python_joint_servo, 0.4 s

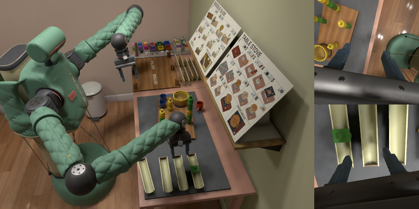R joints 98 53 -100 102 -98 93 -60, 803 -355 142, 8 -23 -97, -95 -32 0, 66. L joints 118 35 -84 128 -72 81 14, 519 -25 394, 20 -22 -96, -97 -15 -17, 66. Torso joints 510. Camera 769 -1113 1155, -7 75 -66, 100 6 -4
right.servo_j([1.716, 0.932, -1.740, 1.788, -1.715, 1.617, -1.042])
right.gripper.move(0.066)
left.servo_j([2.054, 0.610, -1.471, 2.240, -1.258, 1.407, 0.241])
left.gripper.move(0.066)
torso.move(0.510)

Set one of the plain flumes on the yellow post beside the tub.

right.servo_j([1.686, 0.962, -1.749, 1.759, -1.730, 1.616, -0.954])
left.servo_j([2.053, 0.611, -1.471, 2.241, -1.258, 1.407, 0.241])
